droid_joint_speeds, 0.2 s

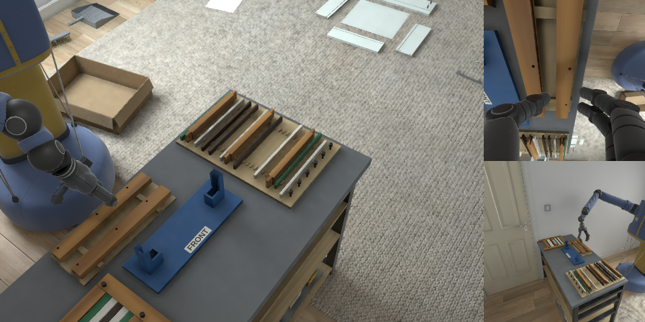R joints 115 16 -126 85 -45 37 -29, 875 22 106, -10 33 -94, -96 -27 0, 49, tips 0 -37 177, 15 35 178, -15 35 178. Torso joints 531. Base. Camera 1765 -134 1189, -53 37 -76, 60 80 -2

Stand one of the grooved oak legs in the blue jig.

[-0.11, 0.00, -0.02, -0.03, 0.04, -0.08, -0.03, 0.68, 0.000, 0.000, 0.000, 0.000, 0.000, 0.000, 0.000, 0.000, 0.000, 0.000, 0.000, 0.000, 0.00]
